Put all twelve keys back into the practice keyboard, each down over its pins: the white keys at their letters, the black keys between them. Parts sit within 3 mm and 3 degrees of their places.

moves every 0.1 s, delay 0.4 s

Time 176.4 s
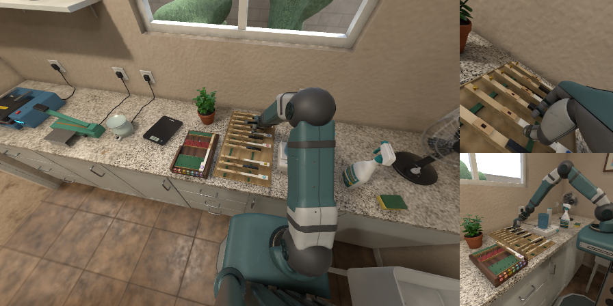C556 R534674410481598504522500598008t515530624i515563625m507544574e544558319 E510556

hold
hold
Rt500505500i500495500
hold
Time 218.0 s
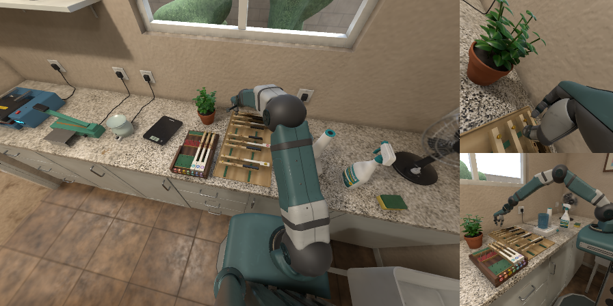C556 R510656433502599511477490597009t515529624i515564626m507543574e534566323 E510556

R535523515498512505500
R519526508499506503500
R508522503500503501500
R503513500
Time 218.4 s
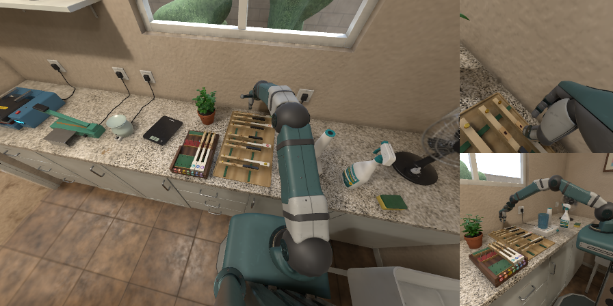C556 R533657446489599504510497599009t515529624i515564626m507543574e543578331 E510556

hold
hold
hold
R501504499
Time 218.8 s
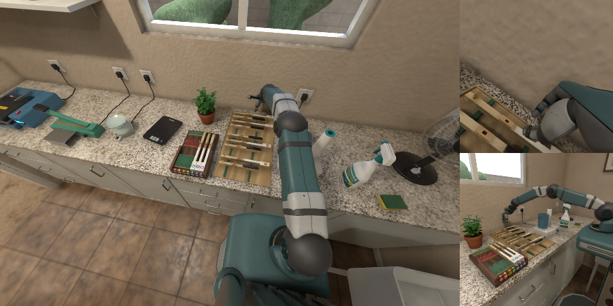C556 R542667451484599503521500598009t515529624i515564626m507543574e547589335 E510556

R502509499
R502516498
R502519498
R502519498
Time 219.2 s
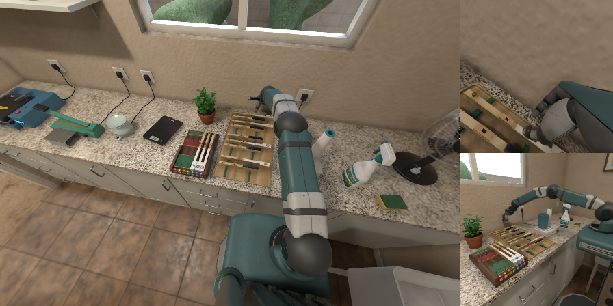C556 R542668451484599504521500598009t515529624i515564626m507543574e547589336 E510556

R502517499
R501512500
R500507500
R500503500
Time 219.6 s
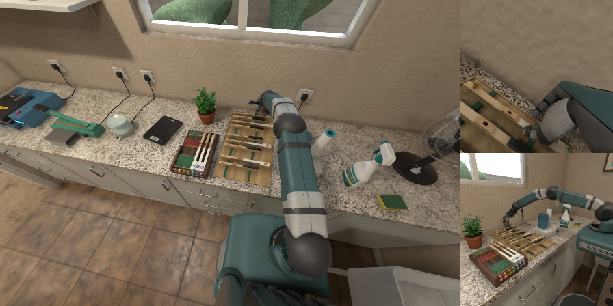C556 R543674450484599504522500598009t515529624i515564626m507543574e548591336 E510556

hold
hold
Rt500505500i501493500
hold
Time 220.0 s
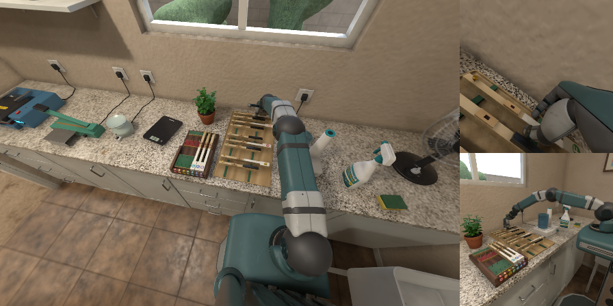C556 R543679450485599504522500598009t515529624i515564626m507543574e548594337 E510556

Rt500505500i501493500
Rt500505500i501493500m500500501
Rt500503499i501495498
Rt500507498i501491497m500500498
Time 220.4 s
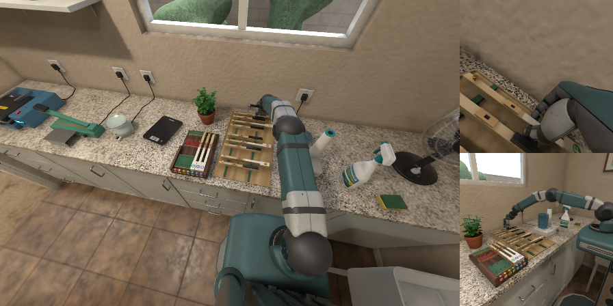C556 R543679450485599504522500598006t515532624i515561626m507543574e548595337 E510556

Rt501511496i502488495m500500497
Ri502490496m500500497
R500499500t501512496i502488496m500500497
R500492500m500500497
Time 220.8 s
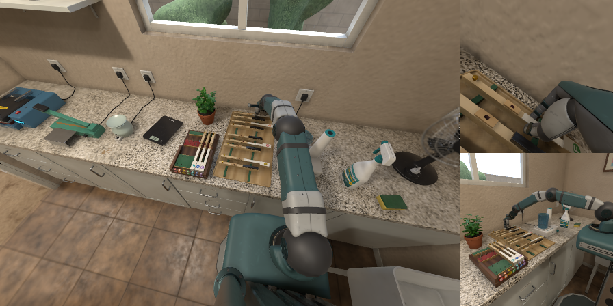C556 R543679450485599504522500598002t515533625i516557626m507543574e548595337 E510556

R500483500t501511497m500500497
R500470499
R500462500m500500497
R500465500
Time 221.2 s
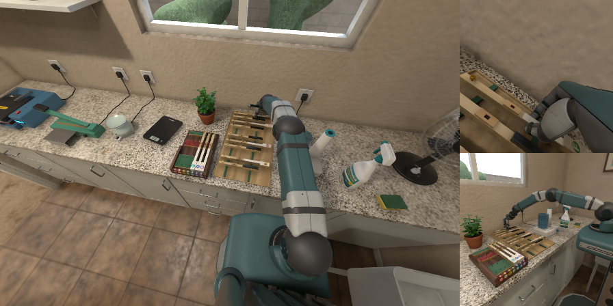C556 R543679450485599504522500598001t515534624i516557626m507543570e548595337 E510556

R500476500
R500488500m500500497
hold
hold
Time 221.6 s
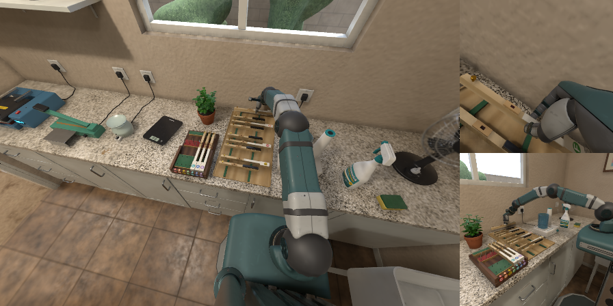C556 R543667450485599504522500598001t515534624i516557626m507544567e548588335 E510556

Rm500501498
R500500498
R497500491
R494499481500500501500
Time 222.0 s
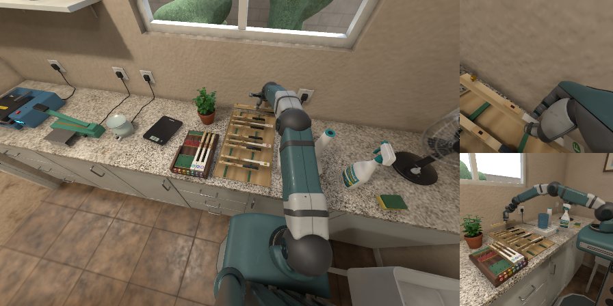C556 R543662450485599504522500598001t515534624i516557626m507544564e548585334 E510556

R489499465501500502500
R485499451
R482500441500500502500
R482500437500500503500
R483501436500500503500
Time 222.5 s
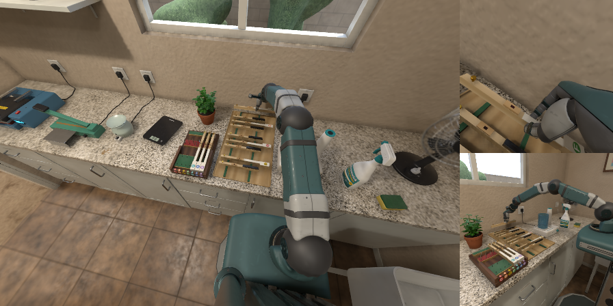C556 R542662446484599504522500598001t515534624i516557626m507545563e547580332 E510556

R485500436500500503500
R486500436
R487501436499500502500
R489501436499500503500
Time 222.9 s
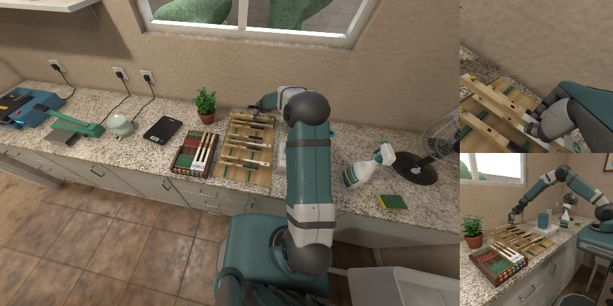C556 R535662424481598506522499598001t515534624i516557626m507545563e545560320 E510556

R491502437
R493507443500500502500
R494515452500500502500
R496526468
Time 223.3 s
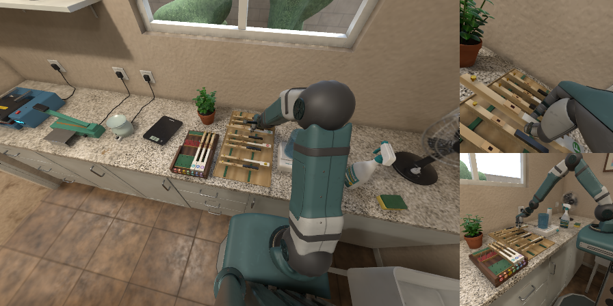C556 R530662397478597507522498598001t515534624i516557626m507545563e543546307 E510556

R498532483499500501500
R499530494
R499523498
R499514500
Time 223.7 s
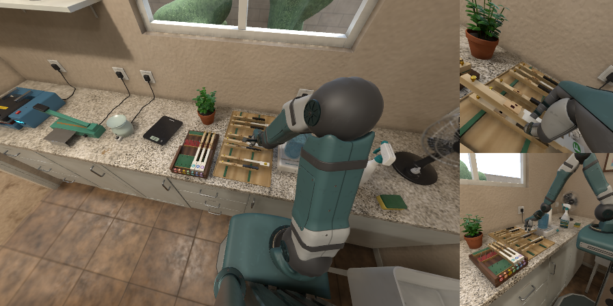C556 R527665374475596508522498597001t515534624i516557626m507545563e542540297 E510556

R500509500t502509498i502491497
Rt500503499i500497499
Rt500499500i500501500
Rt499497500i499503500
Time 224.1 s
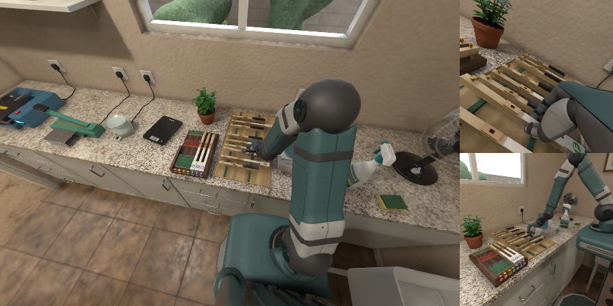C556 R527677369474596507523499597001t515534624i516557626m507545563e541545305 E510556

Rt500495500i500505500
Rt500494500i499508499m500499505
Rt500498500i499505500m500499504
Rt500501500m500499508
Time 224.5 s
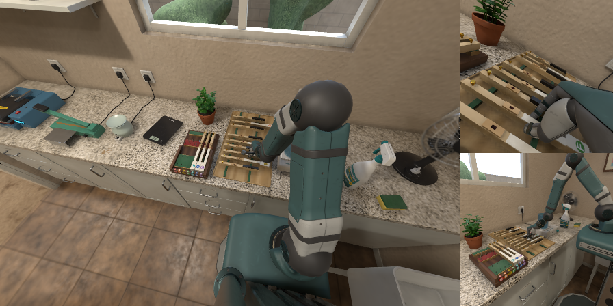C556 R527679369474596507523499597003t515533625i516558626m507545563e541547307 E510556

R500499500i500499500
R500491500
R500481500m499501503
R500471500498497497500m499500502
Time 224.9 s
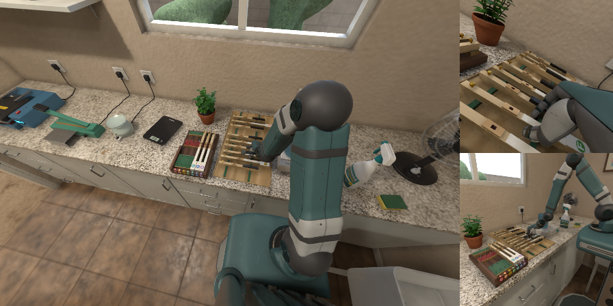C556 R527679369474596507523499597011t515528625i515564626m507544566e541547307 E510556

R499467500496492494500m500500502
R498473502493485489500m500500502
R497484502491479485500
R496492503489475483500
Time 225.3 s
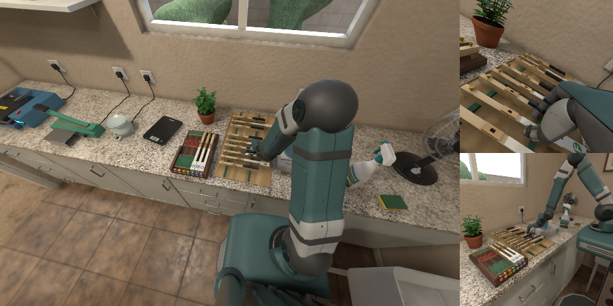C556 R527675369474596507523499597009t515530625i515564626m507543572e541544303 E510556

R496496502488472483500
R496497502487471484500
R496498502487470485500
R496498501487469487500
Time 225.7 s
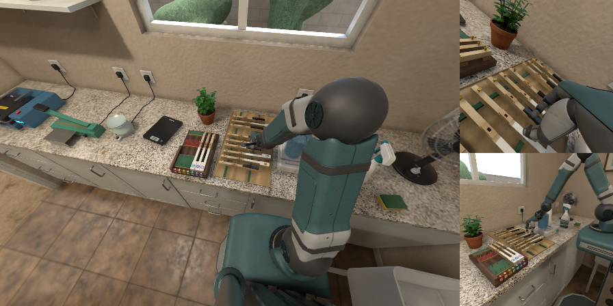C556 R527665370488599495504506600009t515530625i515564626m506543574e542538295 E510556

R496498500487468488500
R496498500487468489500
R497498500487468491500
R498498500487467492500
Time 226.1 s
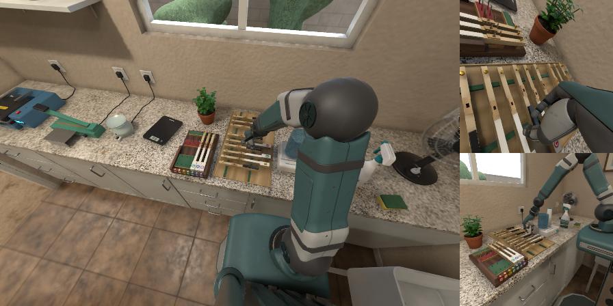C556 R526663370517596478468526591009t515530625i515564626m506543574e540540297 E510556

R498498500487467494500
R498498499486467495500
R498498499486468496500
R499498499486468498500
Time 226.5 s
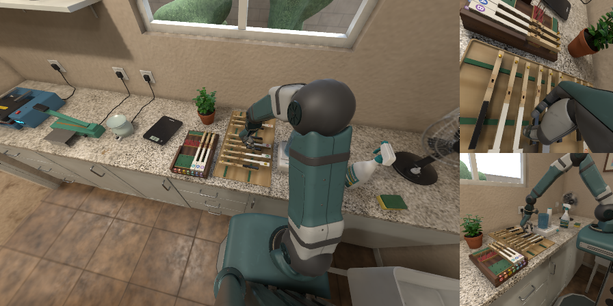C556 R526662369543587475438548562009t515530625i515564626m506543574e537544302 E510556

R499498498485468499500
R500498498484468501500
R500497499484469502500
R501497499484470504500
